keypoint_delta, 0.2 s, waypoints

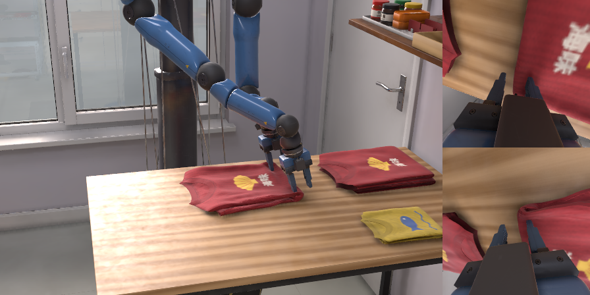R 277 909 1823, 26 96 1, -93 26 -27, 44. L 214 910 1996, 22 97 3, -94 22 -28, 44. Base. Camera 944, 0 39 92, 100 -1 0

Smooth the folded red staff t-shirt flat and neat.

R497493499500501500500501500 L499493500 B500500500
